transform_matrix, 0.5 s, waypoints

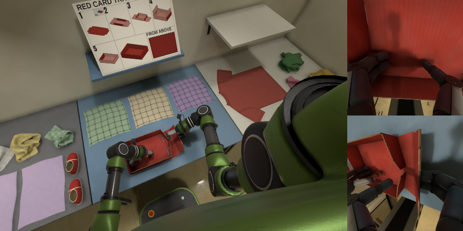R 422 -175 62, 2 50 -87, -3 -87 -50, 47, tips 0 -32 130, 12 32 131, -12 32 130. L 395 29 18, 1 1 -100, -4 -100 -1, 70, tips 0 44 144, 12 -43 145, -12 -42 145. Base. Camera 92 -29 939, 46 -21 -86, -41 -91 0
right matrix: 0.999 -0.035 0.019 0.422 -0.039 -0.866 0.499 -0.175 -0.001 -0.500 -0.866 0.062; gripper: 0.047; thumb: 0.000 -0.032 0.130; index: 0.012 0.032 0.131; middle: -0.012 0.032 0.130
left matrix: 0.999 -0.041 0.007 0.395 -0.041 -0.999 0.006 0.029 0.006 -0.006 -1.000 0.018; gripper: 0.070; thumb: 0.000 0.044 0.144; index: 0.012 -0.043 0.145; middle: -0.012 -0.042 0.145
base: 0.000 0.000 0.000

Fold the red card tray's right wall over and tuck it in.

right matrix: 0.999 -0.035 0.018 0.423 -0.039 -0.867 0.498 -0.173 -0.001 -0.498 -0.867 0.065; gripper: 0.043; thumb: 0.000 -0.032 0.129; index: 0.012 0.028 0.130; middle: -0.012 0.028 0.129
left matrix: 0.999 -0.041 0.004 0.393 -0.042 -0.999 0.008 0.030 0.004 -0.008 -1.000 0.010; gripper: 0.075; thumb: 0.000 0.047 0.144; index: 0.012 -0.044 0.145; middle: -0.012 -0.045 0.146
